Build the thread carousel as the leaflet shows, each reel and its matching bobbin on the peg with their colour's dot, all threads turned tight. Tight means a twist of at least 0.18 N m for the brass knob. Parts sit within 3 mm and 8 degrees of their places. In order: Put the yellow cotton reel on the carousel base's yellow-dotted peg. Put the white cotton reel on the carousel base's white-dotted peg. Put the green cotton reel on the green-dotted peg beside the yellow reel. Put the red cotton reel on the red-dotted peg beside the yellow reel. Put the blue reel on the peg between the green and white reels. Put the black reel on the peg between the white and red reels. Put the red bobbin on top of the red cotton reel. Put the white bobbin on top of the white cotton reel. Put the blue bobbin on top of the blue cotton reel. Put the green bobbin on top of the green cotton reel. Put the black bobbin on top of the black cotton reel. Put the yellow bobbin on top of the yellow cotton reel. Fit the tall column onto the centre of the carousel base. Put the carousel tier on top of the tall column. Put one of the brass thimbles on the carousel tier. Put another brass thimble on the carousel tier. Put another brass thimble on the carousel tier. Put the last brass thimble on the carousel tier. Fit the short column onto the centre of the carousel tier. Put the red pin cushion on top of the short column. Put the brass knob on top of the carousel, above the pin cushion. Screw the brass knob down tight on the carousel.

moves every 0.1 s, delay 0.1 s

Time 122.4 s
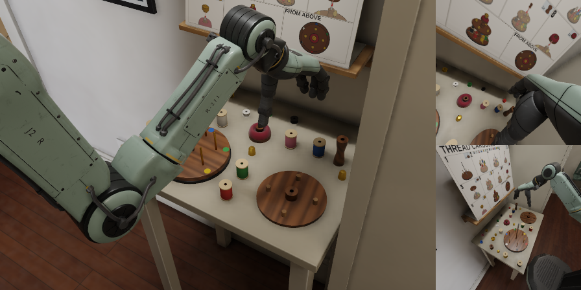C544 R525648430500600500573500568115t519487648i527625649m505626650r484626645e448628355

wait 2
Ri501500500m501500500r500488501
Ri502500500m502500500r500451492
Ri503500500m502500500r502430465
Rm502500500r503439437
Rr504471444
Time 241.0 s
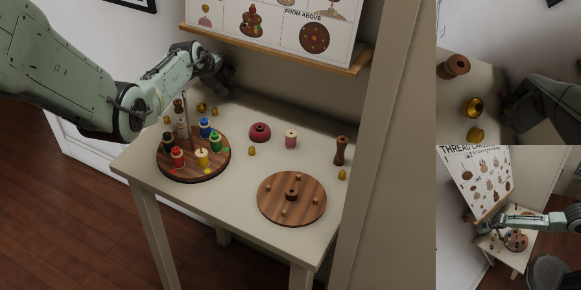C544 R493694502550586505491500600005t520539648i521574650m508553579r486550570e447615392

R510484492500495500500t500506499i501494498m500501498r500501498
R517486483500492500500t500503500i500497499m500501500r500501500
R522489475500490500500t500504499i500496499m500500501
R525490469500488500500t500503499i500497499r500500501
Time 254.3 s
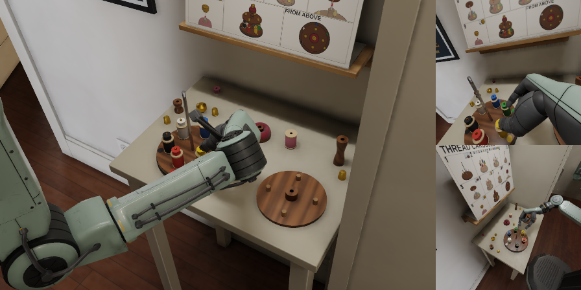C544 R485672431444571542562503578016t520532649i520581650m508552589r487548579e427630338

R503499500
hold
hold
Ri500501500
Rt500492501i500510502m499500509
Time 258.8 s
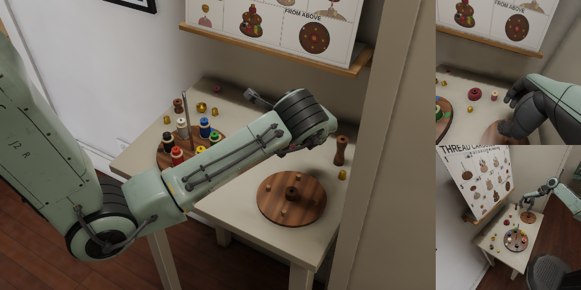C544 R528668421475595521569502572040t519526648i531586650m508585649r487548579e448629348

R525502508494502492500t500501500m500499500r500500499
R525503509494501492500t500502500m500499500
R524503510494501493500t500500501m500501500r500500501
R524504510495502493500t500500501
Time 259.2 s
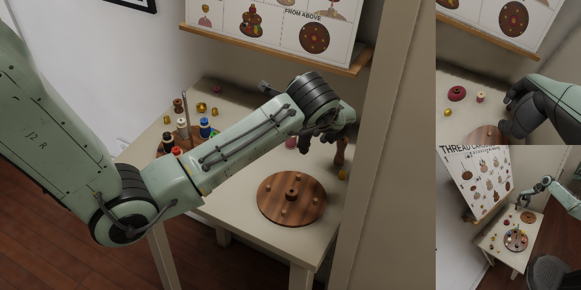C544 R540669424486598512571501570038t519528649i531585650m508584650r487548579e455627353

R524504510495502492500t500499500
R522505510495501493500t500500499
R520505510495501494500
R517504509496501495500
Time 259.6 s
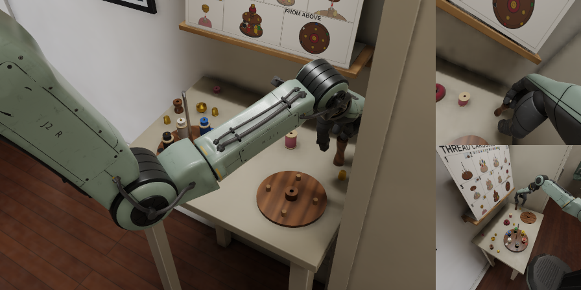C544 R552671427495600504572501569038t519527649i531585650m508585650r486548580e462624358

R515504507498501497500
R511505504
R508503503
R504502501
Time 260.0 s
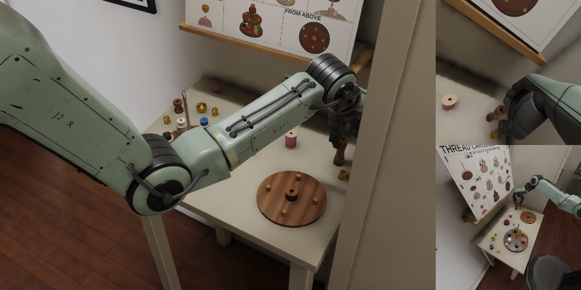C544 R559673430500600500573500568038t519528648i531585650m508585650r486548580e467622362

hold
hold
hold
R497505503
R494509505
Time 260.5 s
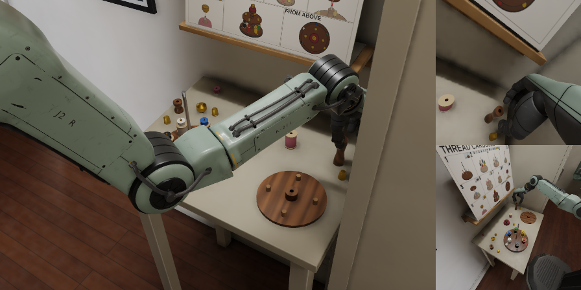C544 R560674431500600500573500568038t519528648i531585650m508585650r486548580e467621362

R494509504
R495507503
R497505503
R498503502
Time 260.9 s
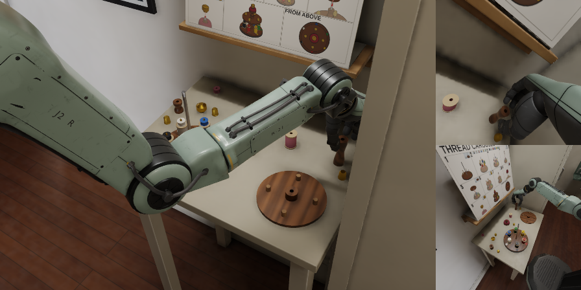C544 R558678432500600500573500568038t519528648i531585650m508585650r486548580e466622362

hold
hold
hold
Rt500502500i500497500m500497500
Rt500506500i500494500m500493500
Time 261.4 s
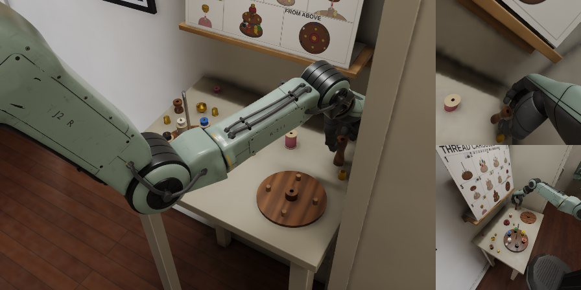C544 R557678433500600500573500568038t519528648i531585650m508585650r486548580e466622362

Rt500509500i500491500m500490500
Rt500510500i500489500m500489500
Rt500508500i500495500m500495500
Rt500499500i500495500m500496500
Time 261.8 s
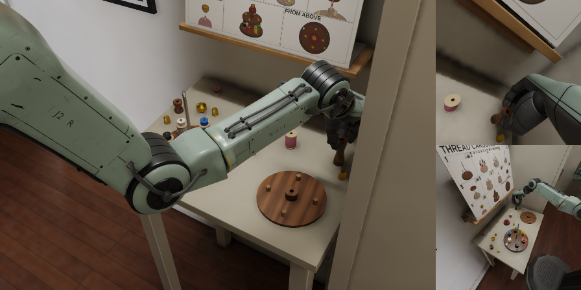C544 R557678433500600500573500568019t519536649i531575650m508574650r486548580e466622362

Rt501505498i499498499m500497498r500500499
Rt501512496i499494498m500494497r500500496
Rt502520494i498492497m499492496
Rr500500496
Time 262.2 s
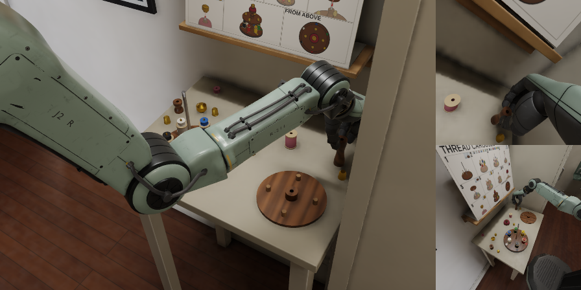C544 R557678433500600500573500568017t520537648i531574650m508573649r487549577e466622362

Rt501518495i498490497m499492497r500500497
Rr500500497
Rr500500497
Rr500501497
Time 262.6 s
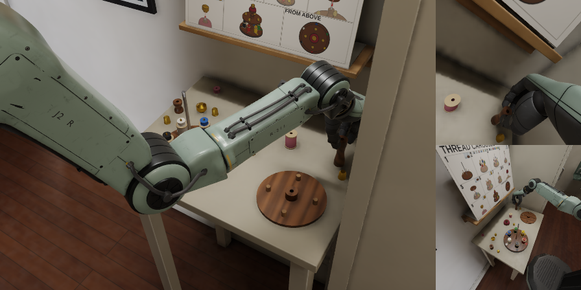C544 R557678433500600500573500568015t520539648i531574650m507573649r487549573e466622362

hold
R499496499m500491497r500501497
R498490498
R493487495t500517495r500501497
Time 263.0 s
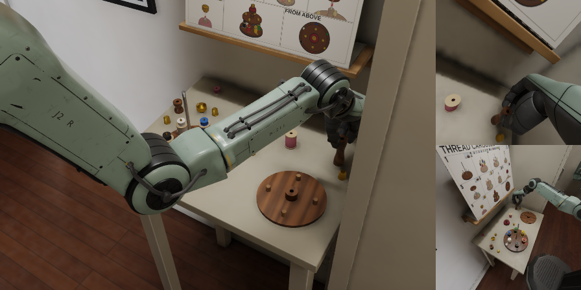C544 R557677433500600500573500568015t520539648i531573650m507572650r486550570e466622362

R484488490
R473489485
R463490481501500500500
R456489482
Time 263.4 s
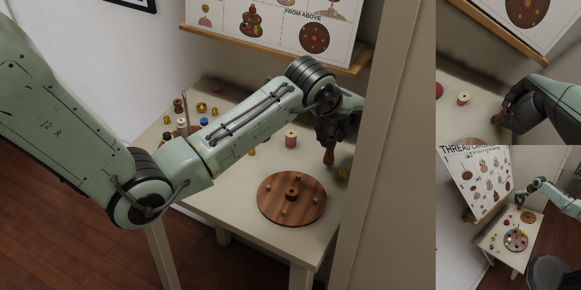C544 R548672428500600501573499568015t520539648i531573650m507572650r486551568e459625358

R452488485500500501500
R452485492500500502500
R453480500
R455476507
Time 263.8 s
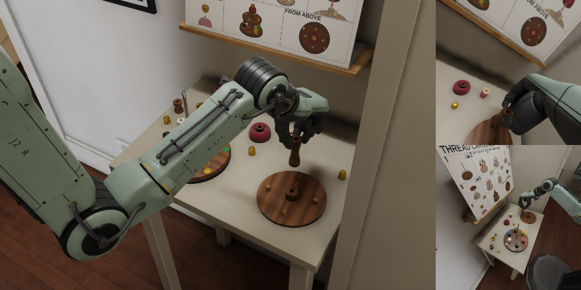C544 R527665423500600502574499568015t520539648i531573650m507572650r486551568e443629349

R457474513501499501500
R459471516
R461470518500500502500t499517494r500501500
R462469520500500502500
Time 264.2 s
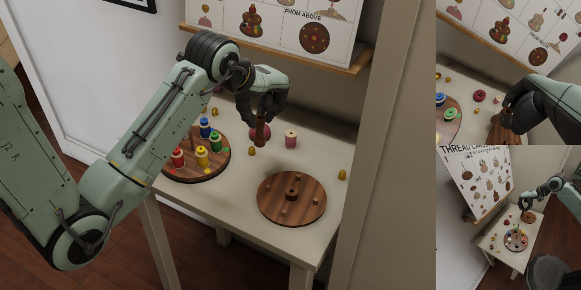C544 R508653429500600503573498568015t520539648i531573650m507572650r486551568e436630345

R463468520
R463467519501500501500
R462467517
R461467515
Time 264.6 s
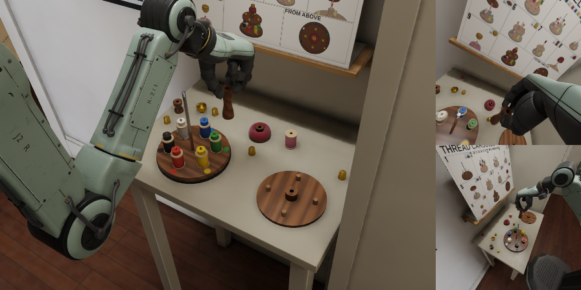C544 R492639438500600504574497567015t520539648i531573650m507572650r486551568e437630349

R461467514500499502500
R463470512
R467475509
R475484506
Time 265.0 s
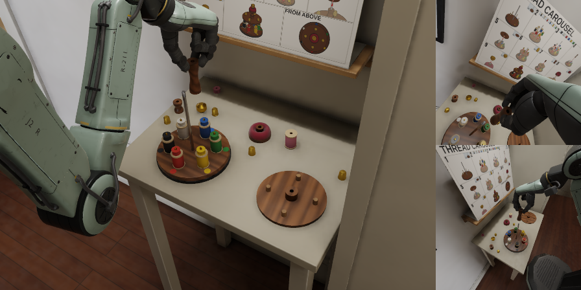C544 R475625443499600505574498568015t520539648i531573650m507572650r486551568e438629357

R485495503
R493503501
R498505501t499516495
R500504501
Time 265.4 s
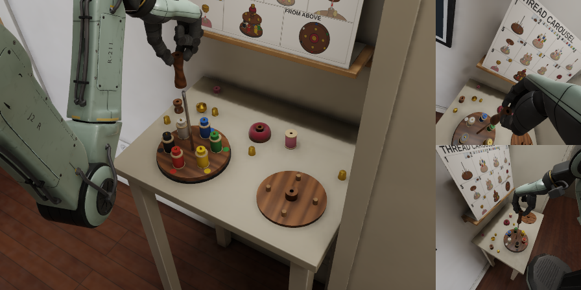C544 R470624445498600504573498568015t519539648i531573650m507572650r486551568e437628360

hold
hold
hold
R500503500499500497500
R499506500498500495500
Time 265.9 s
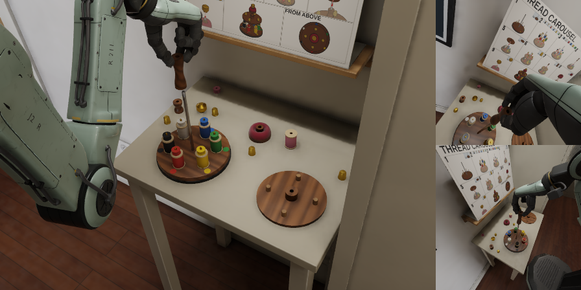C544 R470624445498600504573499568015t519538648i531573650m507573650r486551568e437628360

R499507500
R500505500
R500505500
R500504500
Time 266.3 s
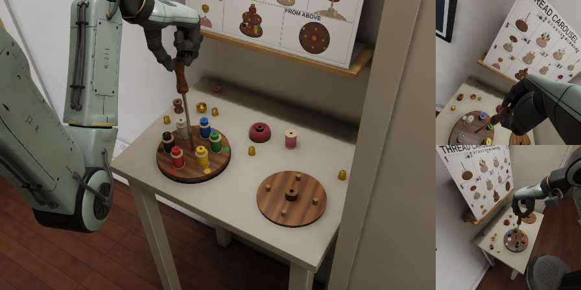C544 R470627445502600502573497568015t519538648i531573650m507573650r486551568e436629358

R500502500
R500501500
hold
hold
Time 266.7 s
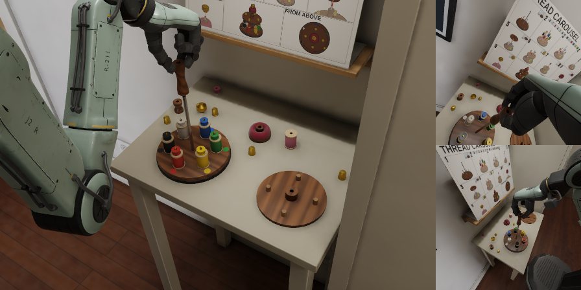C544 R470628445502600502573497568015t519538648i531573650m507573650r486551568e435629357

R500504500
R500508500
R500508500
R500506500
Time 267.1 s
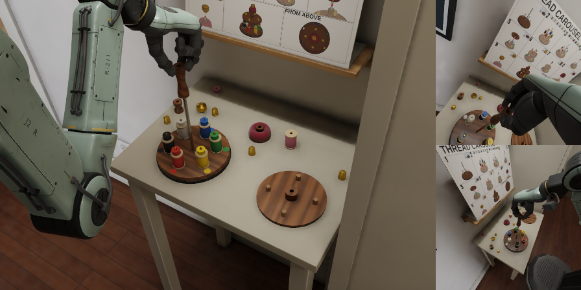C544 R470631445502600502573497568015t519538648i531573650m507573650r486551568e435629356

R500503500
hold
hold
R500505500
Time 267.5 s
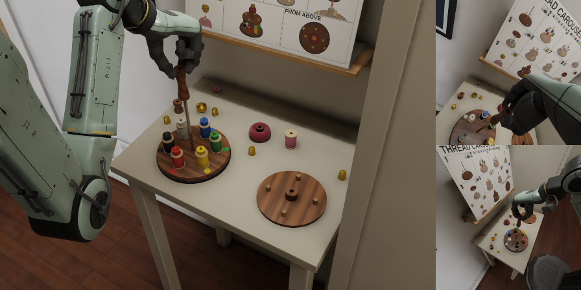C544 R470632445502600502573497568015t519538648i531573650m507573650r486551568e435629354

R500512500
R500516500
R500518500
R500519500
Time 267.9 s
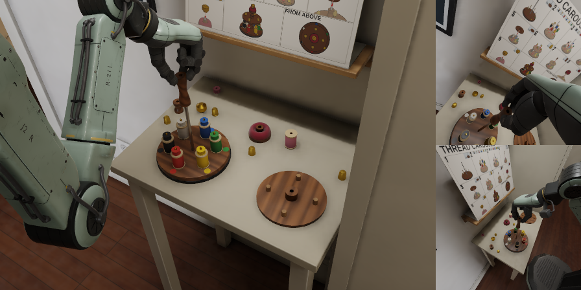C544 R470637445502600502573497568015t519538648i531573650m507573650r486551568e434630351

R500520499
R500520499
R500519500501500501500
R501519499504500504500
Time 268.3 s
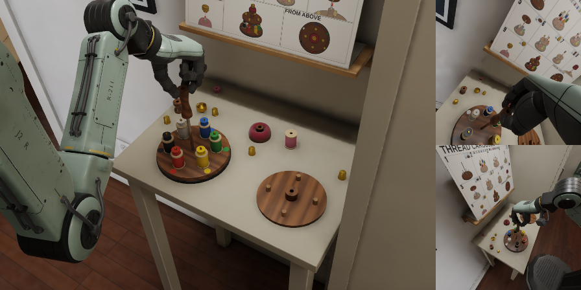C544 R469646445502600502573497568015t519538648i531573650m507573650r486551568e433630346

R502519498508500507500
R502520497509500508500
R502520498509500508500
R502520498509500508500
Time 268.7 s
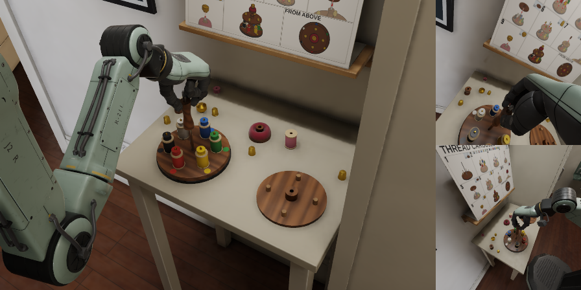C544 R470655445492599513573497568015t519538648i531573650m507572650r486551568e431630338

R501520498509499508500
R501520499507500506500
R501519499504500503500
R500520500502500501500
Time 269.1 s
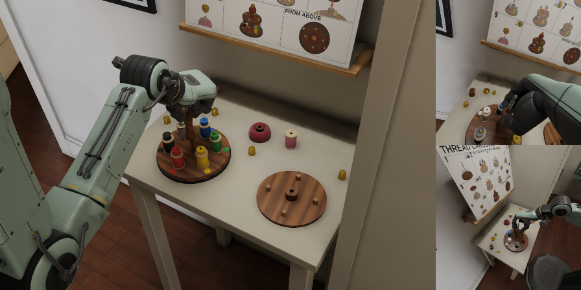C544 R470664445482596524573497568015t519538648i531573650m507572649r486551568e428630331

R499520500
R499516500
R500512500
R500508500
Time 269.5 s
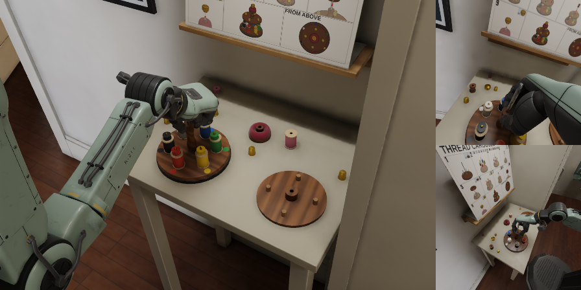C544 R470671445482595524573497568015t519538648i531573650m507572649r486551568e427629329

R500505500
hold
hold
hold
R499501500t499508498i499495499m500496499
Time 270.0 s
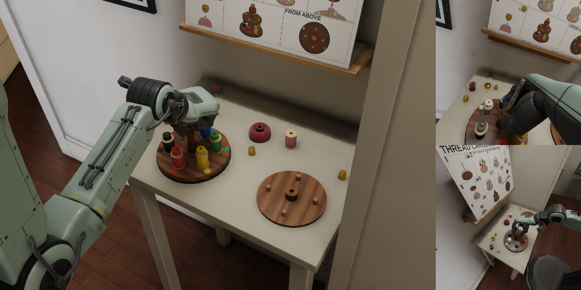C544 R470673444482595525573496568015t519538648i531573650m507572649r486551568e426629329

Rt499500500i500499500m500499500
R500501501t500499500i500501500m500501500
hold
Rt500500499i500501500m500501500
